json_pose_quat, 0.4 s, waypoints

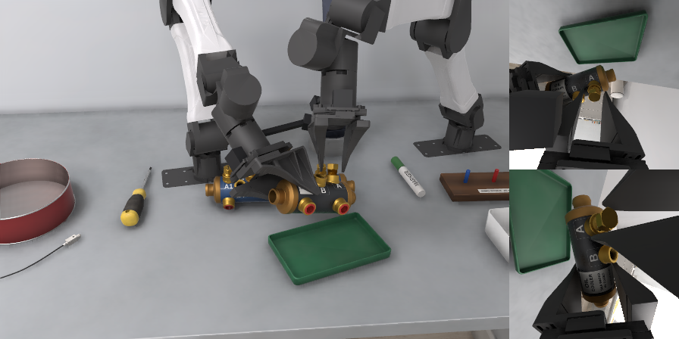R 358 -172 137, 74 36 -56, 43 38 82, 53. L 318 -115 164, 55 -15 -83, 22 97 -2, 34. Camera 999 -387 636, -82 17 -55, 20 98 0
{"right": {"position": [0.358, -0.172, 0.137], "rotation": [0.276, 0.409, 0.784, 0.377], "gripper": 0.053}, "left": {"position": [0.318, -0.115, 0.164], "rotation": [0.292, 0.104, 0.950, -0.045], "gripper": 0.034}}

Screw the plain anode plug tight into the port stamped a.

{"right": {"gripper": 0.042}, "left": {"position": [0.317, -0.116, 0.163], "rotation": [0.260, -0.227, 0.929, -0.138]}}
